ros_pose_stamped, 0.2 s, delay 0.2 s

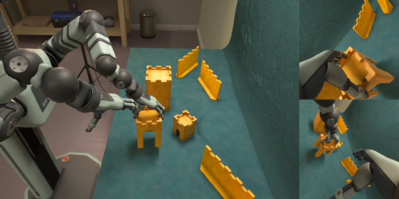R 459 -240 380, -1 1 -100, 77 64 0, 81, tips 13 -26 94, 18 104 95, 3 105 96, -10 106 92. L 536 -33 185, -6 -1 -100, -99 -12 6, 81, tips 13 13 101, 18 -94 101, 3 -94 102, -10 -93 101. Camera 601 -641 822, -7 74 -66, 100 8 -1
right_pose: {position: {x: 0.4588, y: -0.2396, z: 0.3800}, orientation: {x: -0.422, y: -0.907, z: -0.002, w: 0.005}}
right_gripper: {position: 0.0806}
right_thumb: {thumb_x: 0.0129, thumb_y: -0.0257, thumb_z: 0.0940}
right_index: {index_x: 0.0175, index_y: 0.1045, index_z: 0.0949}
right_middle: {middle_x: 0.0031, middle_y: 0.1052, middle_z: 0.0956}
right_ring: {ring_x: -0.0103, ring_y: 0.1055, ring_z: 0.0924}
left_pose: {position: {x: 0.5363, y: -0.0330, z: 0.1855}, orientation: {x: 0.748, y: -0.663, z: -0.019, w: 0.021}}
left_gripper: {position: 0.0806}
left_thumb: {thumb_x: 0.0132, thumb_y: 0.0129, thumb_z: 0.1013}
left_index: {index_x: 0.0179, index_y: -0.0943, index_z: 0.1009}
left_middle: {middle_x: 0.0033, middle_y: -0.0938, middle_z: 0.1016}
left_ring: {ring_x: -0.0104, ring_y: -0.0930, ring_z: 0.1009}

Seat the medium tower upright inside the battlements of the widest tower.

right_pose: {position: {x: 0.4593, y: -0.2397, z: 0.3796}, orientation: {x: -0.422, y: -0.906, z: -0.002, w: 0.005}}
right_thumb: {thumb_x: 0.0134, thumb_y: -0.0262, thumb_z: 0.0936}
right_index: {index_x: 0.0176, index_y: 0.1044, index_z: 0.0949}
right_middle: {middle_x: 0.0032, middle_y: 0.1058, middle_z: 0.0949}
right_ring: {ring_x: -0.0107, ring_y: 0.1062, ring_z: 0.0922}
left_pose: {position: {x: 0.5363, y: -0.0333, z: 0.2077}, orientation: {x: 0.748, y: -0.663, z: -0.020, w: 0.020}}
left_gripper: {position: 0.0791}
left_thumb: {thumb_x: 0.0112, thumb_y: -0.0029, thumb_z: 0.1042}
left_index: {index_x: 0.0170, index_y: -0.0801, index_z: 0.1051}
left_middle: {middle_x: 0.0033, middle_y: -0.0886, middle_z: 0.1025}
left_ring: {ring_x: -0.0095, ring_y: -0.0868, ring_z: 0.1028}
